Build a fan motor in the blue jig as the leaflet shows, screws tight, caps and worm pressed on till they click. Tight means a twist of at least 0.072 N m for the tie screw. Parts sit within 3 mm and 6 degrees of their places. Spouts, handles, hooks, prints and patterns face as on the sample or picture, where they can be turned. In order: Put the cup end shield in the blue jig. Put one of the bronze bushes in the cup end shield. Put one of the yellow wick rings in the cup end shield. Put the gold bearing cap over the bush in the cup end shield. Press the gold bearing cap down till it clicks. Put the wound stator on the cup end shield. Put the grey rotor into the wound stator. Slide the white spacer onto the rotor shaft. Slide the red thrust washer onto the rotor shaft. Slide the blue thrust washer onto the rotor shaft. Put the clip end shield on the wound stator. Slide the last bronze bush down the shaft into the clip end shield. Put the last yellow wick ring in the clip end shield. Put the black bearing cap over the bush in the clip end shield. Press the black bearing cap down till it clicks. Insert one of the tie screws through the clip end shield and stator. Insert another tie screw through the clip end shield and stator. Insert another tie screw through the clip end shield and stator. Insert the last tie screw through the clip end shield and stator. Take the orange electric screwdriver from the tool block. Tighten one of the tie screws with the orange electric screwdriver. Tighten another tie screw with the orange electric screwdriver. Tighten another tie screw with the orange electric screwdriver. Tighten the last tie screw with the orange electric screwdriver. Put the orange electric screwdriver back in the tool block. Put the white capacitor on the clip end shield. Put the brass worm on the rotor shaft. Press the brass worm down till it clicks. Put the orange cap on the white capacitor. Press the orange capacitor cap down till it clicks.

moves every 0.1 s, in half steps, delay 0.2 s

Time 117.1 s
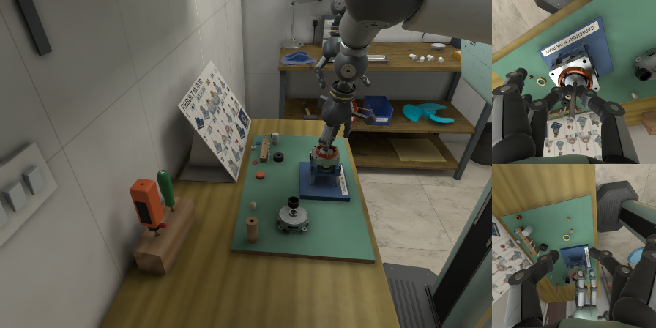C536 R568596491496598483596500474046t500467645i523603629m500531647r477603629e625511552 L553616433491599513440505420001t500511645i523422645m500492646r477422645e545513359

Lt500501500m500499500
hold
Lt500501499m500500499
Lm500499499
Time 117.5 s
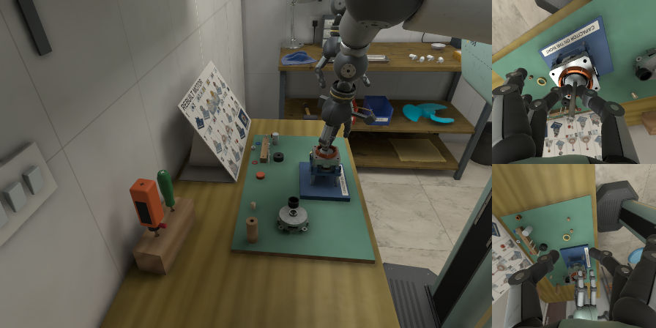C536 R568596491496598483596500474046t500467645i523603629m500531647r477603629e625511552 L553616433491599513440505420005t500513645i523422645m500490647r477422645e545513360

Lt500505499i500498499m500495499r500498499
Lt500509500i500487493m500491500r500488494
Lt500510500i500484491m500491500r500483491
Lt500506500i500484490r500486492
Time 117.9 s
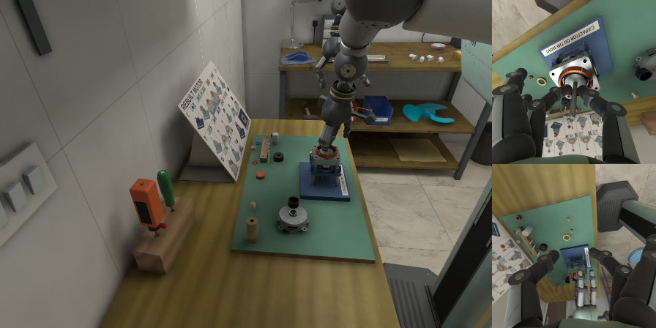C536 R568596491496598483596500474046t500467645i523603629m500531647r477603629e625511552 L553616433491599513440505420010t500516644i523421645m500488646r477421644e545513360

Lt500502500i500487491r500487491
Li500490492r500491492
L502494496r500493494
L502486496t500499500r500497497
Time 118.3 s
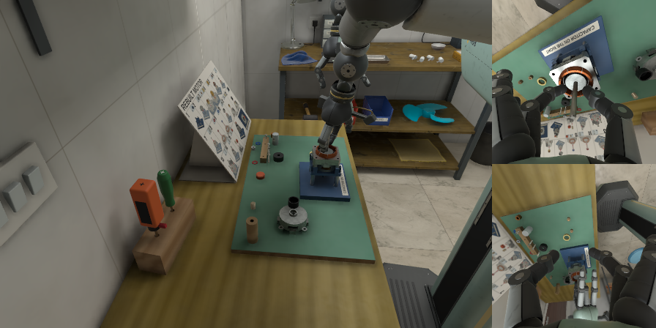C536 R568596491496598483596500474046t500467645i523603629m500531647r477603629e625511552 L553616433491599513440505420025t500523645i523402633m500480646r477403634e545513360

L502470499i500496496r500496496
L502452499i500496496r500496496
L502442496
L502440496
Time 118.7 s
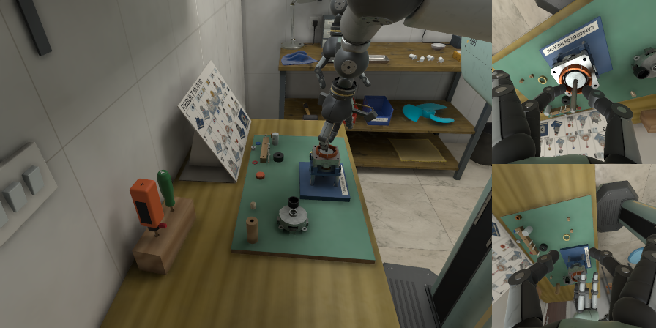C536 R568596491496598483596500474046t500467645i523603629m500531647r477603629e625511552 L553612433491599513440505420024t500522645i523401633m500480646r477401633e546509358

L503454498
L502470499r500496496
L502484499i500496496
L500492497
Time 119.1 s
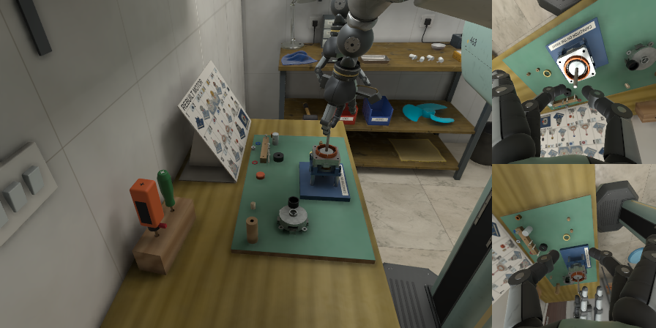C536 R568595491496598483596500474046t500467645i523603629m500531647r477603629e625511552 L553601433491599513440505420024t500522645i523402633m500480646r477402633e548504356

hold
Lr500496496
Li500496496
hold
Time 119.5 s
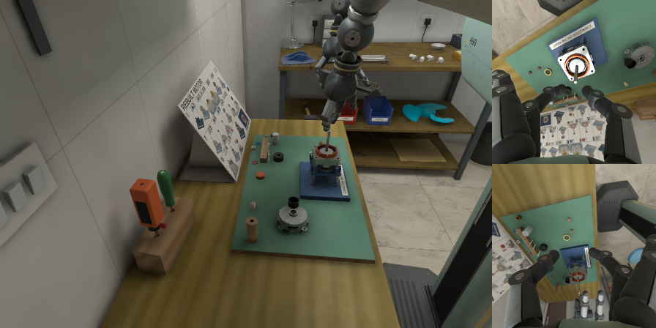C536 R568596491496598483596500474046t500467645i523603629m500531647r477603629e625511552 L553599433491599513440505420024t500522645i523402633m500480646r477402633e548503356

Lr500494494
hold
Li500496496
R495498496500502500500t500503500m500496500 L501496492500502500500t500504500m500496500r500496496
R479500495502506499500t500505500m500495500 L502488479500506500500t500508500m500492500
R455510492503516498500m500495500 L501480450500516500500t500511500m500490500e510482451
R428526487504530499500t500505500m500495500 L500478417498528501500t500508500i500496496
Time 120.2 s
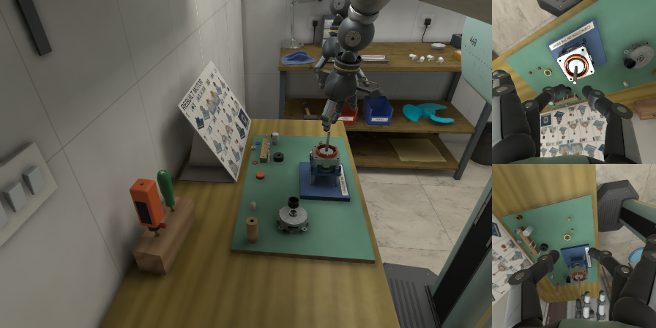C536 R566596491496598483596499472042t500469645i523603629m500528647r477603629e623511551 L553598431491599513438505421030t500524645i523402633m500477646r477401633e548502354

R408540484506544498500t500505500m500495500 L500480392500542503500
R400550483507556495500t500505500 L499484381500554503500r500496496
R402552486505562494500t500502500m500495499e410518441 L500488378500562503500
R409552489505566494500t500510497i500496504m500485495r500496504e419520440 L502492378501566504500
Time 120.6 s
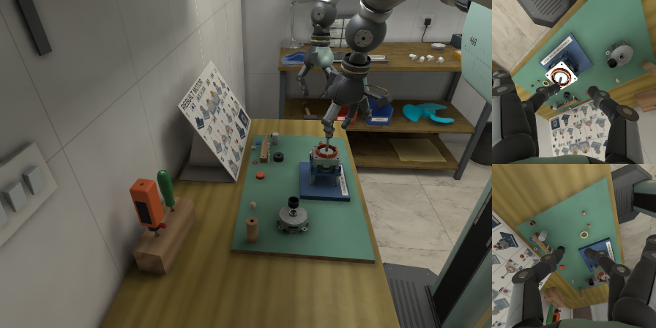C536 R547604488494599488582498443031t500474645i523603629m500523647r477603629e606513542 L553594410494599514418503443044t500532645i523403634m500470646r477402633e554500330

R413552491505568497500t500501500i500500501m500499500r500499500 L503494386501560504500i500496496
R415552491504568495500m500503501r500500499 L503498397501550504500r500496496
R415554491503566493500t500498501r500502498 L502502416500538503500e555524422
R411562492501564494500i500501499 L500504434498524501500e542520448
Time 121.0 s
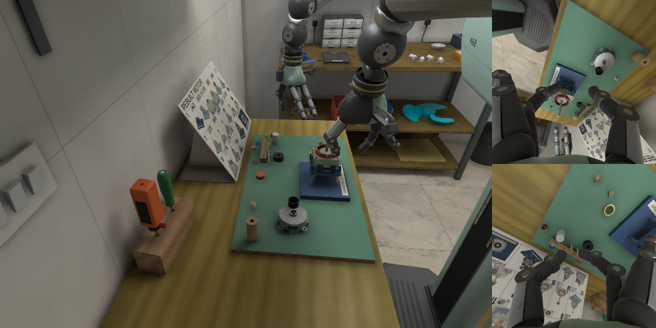C536 R527616486496600494544496410022t500478644i523602630m500518646r477601630e589519528 L553594384498598517401500485045t500532645i523403634m500470646r477402633e568506302

R411566492501560494500r500501500 L499506454498514501500e529516465
R419568493499552496500 L500508473498508501500i500496497r500496496
R438560495499538498500i500502498 L501506487498504501500
R460550499500526500500
